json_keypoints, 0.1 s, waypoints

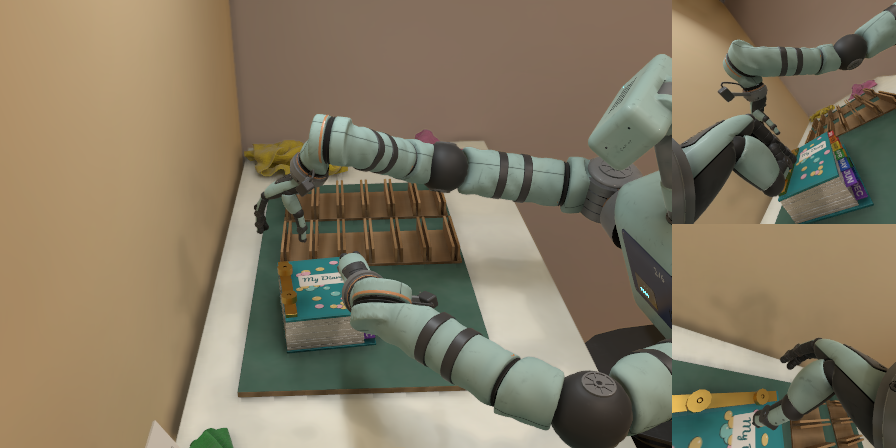R 733 -196 182, 0 0 -100, 78 -62 0, 70, tips 13 -2 104, 20 80 106, 5 80 105. L 633 -29 158, -2 -63 -78, -27 75 -60, 0, tips 18 -37 68, 15 -38 104, 5 -36 62. Base. Camera 778 1057 800, -10 -89 -44, -99 12 -3
{"right": {"points": [733.1, -196.6, 302.1, 698.2, -168.4, 182.2, 768.3, -224.3, 182.1], "thumb": [13.1, -2.2, 104.3], "index": [20.0, 80.1, 105.6], "middle": [5.1, 80.0, 105.2]}, "left": {"points": [635.7, 46.9, 250.8, 630.5, -21.1, 151.6, 635.9, -36.2, 163.7], "thumb": [17.8, -36.9, 67.7], "index": [15.0, -38.0, 103.8], "middle": [5.0, -36.3, 62.3]}, "base": [0.0, 0.0, 0.000]}

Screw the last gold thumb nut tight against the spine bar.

{"right": {"points": [733.0, -200.6, 304.2, 698.2, -172.9, 184.1, 768.5, -228.2, 184.3], "thumb": [12.7, -1.2, 104.3], "index": [19.9, 79.6, 105.5], "middle": [5.0, 79.5, 105.2]}, "left": {"points": [636.3, 51.7, 253.6, 631.1, -16.1, 154.1, 636.3, -31.2, 166.2], "thumb": [18.6, -36.6, 68.0], "index": [14.8, -40.1, 104.9], "middle": [5.0, -36.2, 62.2]}, "base": [-0.1, -0.1, 0.000]}
